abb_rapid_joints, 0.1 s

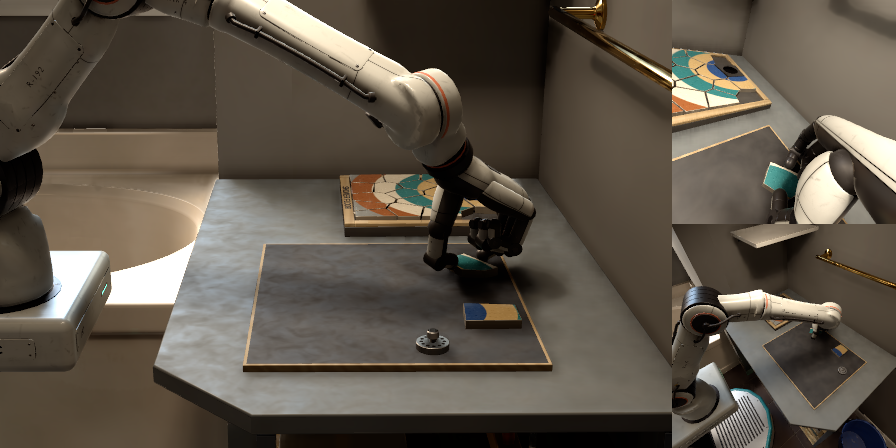R joints 17 33 84 28 59 -83, 729 -53 16, -8 15 -99, 87 49 0, 19, tips 24 37 155, 24 94 157, 9 62 96, -14 57 86, -30 57 78. Torso joints 381. Base. Camera 520 -1418 535, 2 95 -32, 100 -2 0
MoveAbsJ [16.7,32.6,83.9,27.5,58.9,-83.2], vmax, fine, tool0;
g_MoveTo 19.3;
Set_thumb [24.0,37.2,155.1];
Set_index [24.1,94.0,156.7];
Set_middle [9.1,61.6,96.5];
Set_ring [-13.6,57.0,86.2];
Set_little [-29.6,57.0,77.6];
Set_torso [381.2];
Set_base [0.0,0.0,0.0];

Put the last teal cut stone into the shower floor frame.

MoveAbsJ [16.7,32.4,83.8,27.3,59.2,-83.1], vmax, fine, tool0;
g_MoveTo 4.7;
Set_thumb [25.0,52.1,149.8];
Set_index [26.1,80.0,150.7];
Set_middle [9.1,61.6,92.5];
Set_ring [-14.6,58.0,82.2];
Set_little [-29.6,58.0,74.6];
Set_base [-0.1,0.2,0.0];
